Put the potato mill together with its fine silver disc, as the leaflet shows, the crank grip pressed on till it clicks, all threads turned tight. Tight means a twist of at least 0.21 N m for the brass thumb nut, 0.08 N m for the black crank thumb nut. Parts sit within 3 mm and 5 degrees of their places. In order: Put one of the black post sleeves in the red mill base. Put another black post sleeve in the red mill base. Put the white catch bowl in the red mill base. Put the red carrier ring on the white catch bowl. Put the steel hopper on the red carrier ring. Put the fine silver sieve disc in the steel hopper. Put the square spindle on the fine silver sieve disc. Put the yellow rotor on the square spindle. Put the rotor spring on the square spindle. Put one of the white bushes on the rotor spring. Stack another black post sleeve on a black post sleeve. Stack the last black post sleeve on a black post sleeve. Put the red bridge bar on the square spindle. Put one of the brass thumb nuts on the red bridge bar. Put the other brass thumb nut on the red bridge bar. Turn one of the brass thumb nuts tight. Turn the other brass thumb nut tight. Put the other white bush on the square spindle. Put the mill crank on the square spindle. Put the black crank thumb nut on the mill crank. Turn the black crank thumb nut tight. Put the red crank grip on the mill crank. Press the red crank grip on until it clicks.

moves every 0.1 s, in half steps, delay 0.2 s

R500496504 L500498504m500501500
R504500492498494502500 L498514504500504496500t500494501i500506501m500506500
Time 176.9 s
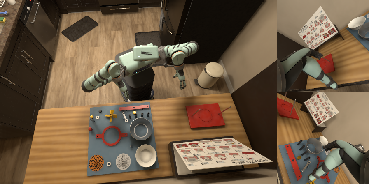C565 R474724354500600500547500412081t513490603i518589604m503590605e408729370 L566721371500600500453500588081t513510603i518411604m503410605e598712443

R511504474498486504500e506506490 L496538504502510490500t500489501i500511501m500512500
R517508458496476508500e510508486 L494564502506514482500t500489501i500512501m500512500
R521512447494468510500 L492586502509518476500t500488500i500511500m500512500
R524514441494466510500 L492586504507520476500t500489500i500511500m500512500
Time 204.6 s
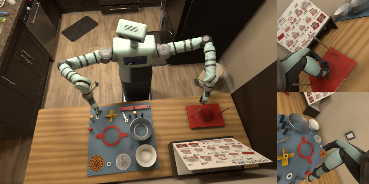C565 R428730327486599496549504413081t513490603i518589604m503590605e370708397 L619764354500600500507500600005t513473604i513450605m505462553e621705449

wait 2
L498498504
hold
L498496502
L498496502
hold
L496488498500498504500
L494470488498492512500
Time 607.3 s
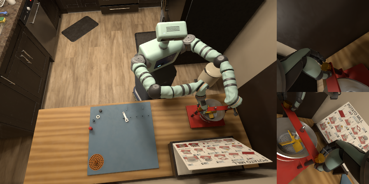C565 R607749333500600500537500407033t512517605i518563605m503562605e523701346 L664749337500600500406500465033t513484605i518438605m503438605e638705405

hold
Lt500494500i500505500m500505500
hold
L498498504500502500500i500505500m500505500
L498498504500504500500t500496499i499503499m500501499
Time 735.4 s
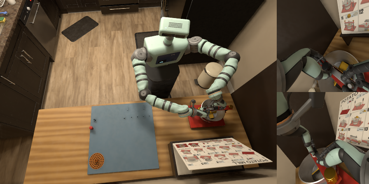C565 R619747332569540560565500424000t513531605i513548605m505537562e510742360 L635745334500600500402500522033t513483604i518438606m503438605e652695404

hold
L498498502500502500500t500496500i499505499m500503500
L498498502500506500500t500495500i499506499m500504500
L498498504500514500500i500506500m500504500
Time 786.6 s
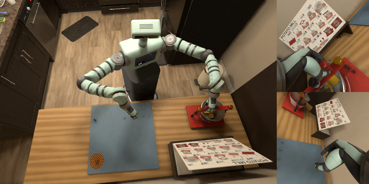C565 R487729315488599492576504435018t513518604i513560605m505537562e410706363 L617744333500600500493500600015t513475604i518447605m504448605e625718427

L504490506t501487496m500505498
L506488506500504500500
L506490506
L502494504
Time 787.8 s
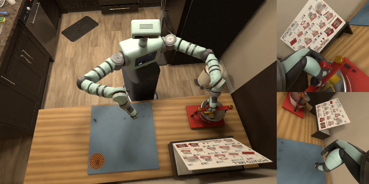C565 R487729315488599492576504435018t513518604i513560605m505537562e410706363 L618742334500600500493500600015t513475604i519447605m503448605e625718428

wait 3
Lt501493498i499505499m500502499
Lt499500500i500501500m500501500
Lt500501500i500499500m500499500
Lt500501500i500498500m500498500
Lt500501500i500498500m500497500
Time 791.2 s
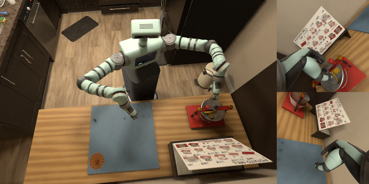C565 R487729315488599492576504435018t513518604i513560605m505537562e410706363 L617720349500600500492500600045t512490605i517432606m503432605e628706439

hold
hold
hold
hold
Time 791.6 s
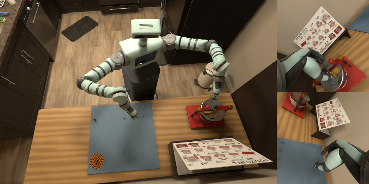C565 R487729315488599492576504435018t513518604i513560605m505537562e410706363 L617720349500600500492500600045t512490605i517432606m503432605e628706439

hold
hold
hold
hold
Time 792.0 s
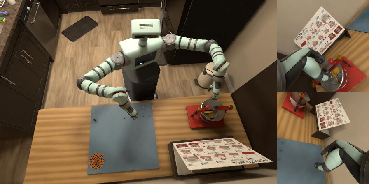C565 R487729315488599492576504435018t513518604i513560605m505537562e410706363 L617720349500600500492500600045t512490605i517432606m503432605e628706439

done
